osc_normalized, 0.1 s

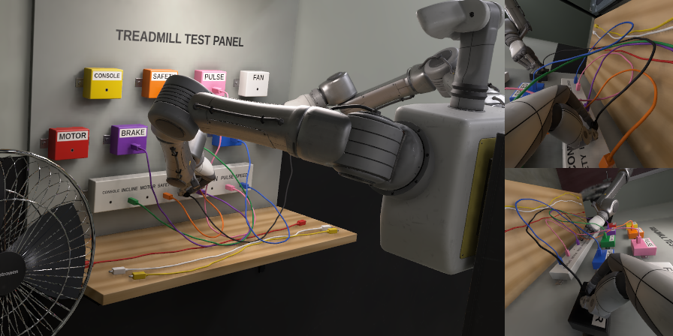R 827 -316 244, 69 3 -72, -4 100 0, 0, tips 17 40 133, 17 62 135, 7 49 67, -11 47 60. L 812 22 106, 69 -1 -72, 1 100 0, 1, tips 16 -37 134, 19 -60 135, 7 -49 68, -11 -47 60. Base. Camera -646 1216 588, 70 -69 -21, -68 -72 10

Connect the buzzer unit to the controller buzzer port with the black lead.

[-0.004, 0.000, -0.002, 0.000, 0.000, 0.000, 1.00, -0.003, -0.029, 0.012, -0.007, 0.027, 0.015, 0.000, 0.000, 0.000, 0.000, 0.000, 0.000, 0.000, 0.000, 0.000, 0.000, 0.000, 0.000, 1.00, 0.000, 0.000, 0.000, 0.000, 0.000, 0.000, 0.000, 0.000, 0.000, 0.000, 0.000, 0.000, 0.000, 0.000, 0.000]
